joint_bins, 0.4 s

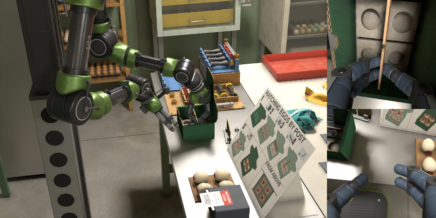R joints -53 -32 113 7 -40 113, 301 -35 152, 59 -7 -81, 17 -96 21, 40, tips 0 -29 146, 12 28 146, -12 28 146. L joints -21 -7 87 -16 -48 -151, 428 108 70, -9 0 -100, 100 0 -9, 0, tips 0 8 145, 12 -7 146, -12 -7 146. Torso joints 833. Base. Camera 129 -1533 1051, 9 87 -48, 99 -12 -4

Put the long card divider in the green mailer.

128 128 128 128 128 128 82 128 128 128 128 128 128 128 128 128 127 128 126 127 130 130 0 128 128 128 128 128 128 128 128 128 128 128 128 128
